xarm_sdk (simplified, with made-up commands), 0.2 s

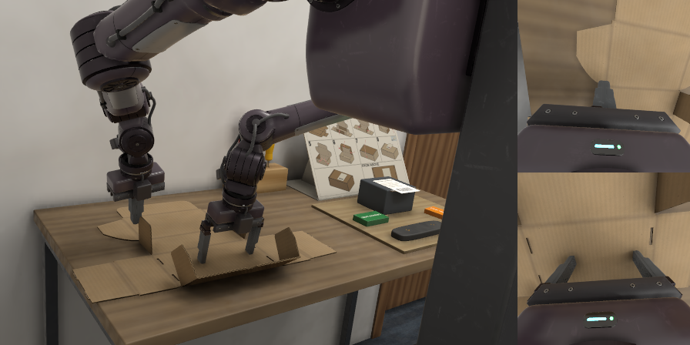R 475 -15 16, 21 -1 -98, -2 -100 0, 108. L 635 126 56, 26 -13 -96, -1 -99 14, 0. Base. Camera -374 542 487, 78 -57 -27, -56 -82 10
right.set_servo_cartesian([474.9, -15.1, 16.4, 179.9, -11.9, -1.1])
right.set_gripper_position(831)
left.set_servo_cartesian([634.7, 125.5, 56.4, 171.9, -14.8, 1.6])
left.set_gripper_position(0)
base.move(0.0, 0.0, 0.0)

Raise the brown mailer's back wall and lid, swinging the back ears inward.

right.set_servo_cartesian([473.5, -17.1, 3.8, 178.5, -11.9, -0.5])
right.set_gripper_position(837)
left.set_servo_cartesian([635.3, 125.3, 53.4, 171.8, -15.0, 1.6])
left.set_gripper_position(2)
